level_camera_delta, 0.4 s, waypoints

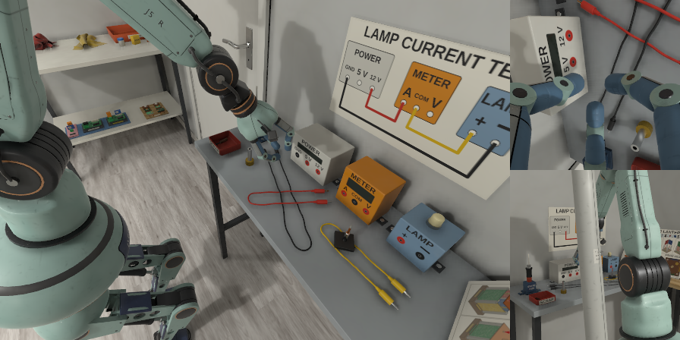R 66 386 497, 54 83 12, -84 53 13, 23, tips 0 -20 146, 16 9 146, -17 10 146. Base. Camera 1317, 1 68 73, 100 -1 0

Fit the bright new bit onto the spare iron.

R602507375492529539499t500500500i500501500m500500500
